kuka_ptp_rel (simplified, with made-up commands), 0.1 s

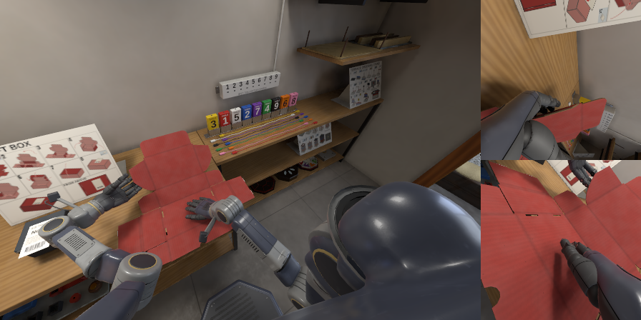R joints -3 -2 -17 102 7 -62 -12, 426 -44 805, 4 2 -100, 86 50 4, 30, tips 55 104 74, 27 142 98, 5 155 100, -17 143 100, -40 121 88. L joints -12 43 62 60 42 -89 50, 640 153 984, 27 -90 33, -65 9 76, 96, tips 15 12 123, 21 -106 124, 4 -106 125, -13 -109 121, -29 -103 103. Torso joints 612. Base. Head -28 46. Camera 104 -37 1475, 61 -32 -72, -47 -88 0

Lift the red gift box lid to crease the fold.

R: GRIP(14.6)
R: SET_index({index_x -0.1, index_y 1.0, index_z -1.2})
R: SET_ring({ring_x -0.7, ring_y 0.2, ring_z -1.4})
L: PTP_REL {A1 -0.62, A2 -1.49, A3 0.66, A4 1.70, A5 2.97, A6 -1.76, A7 -4.13}
L: SET_ring({ring_x 0.4, ring_y 1.1, ring_z 0.1})
